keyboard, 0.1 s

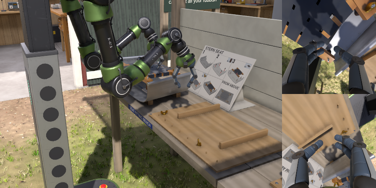R 195 457 1321, -4 100 0, -100 -4 5, 30, tips 0 -24 146, 12 23 147, -12 23 147. L 66 443 1606, -3 100 2, 87 4 -49, 24, tips 0 21 146, 12 -20 147, -12 -20 147. Base. Camera 1401, -1 36 93, 100 2 0

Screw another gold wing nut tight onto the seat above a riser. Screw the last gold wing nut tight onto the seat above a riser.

R> d3 f9 s21 e1 L> d4 s23 e3
